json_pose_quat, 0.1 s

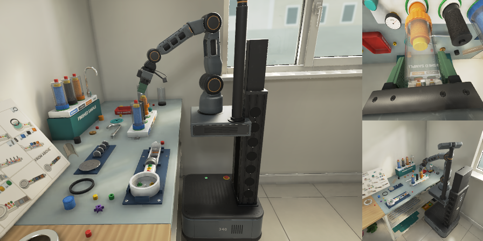R 440 100 189, 42 10 -90, -24 97 0, 55. Base. Camera 166 1244 427, 5 -94 -35, -100 -4 -4
{"arm": {"position": [0.440, 0.100, 0.189], "rotation": [0.220, -0.120, 0.968, 0.027], "gripper": 0.055}, "base": [0.000, 0.000, 0.000]}

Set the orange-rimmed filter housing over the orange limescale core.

{"arm": {"position": [0.440, 0.101, 0.166], "gripper": 0.046}}
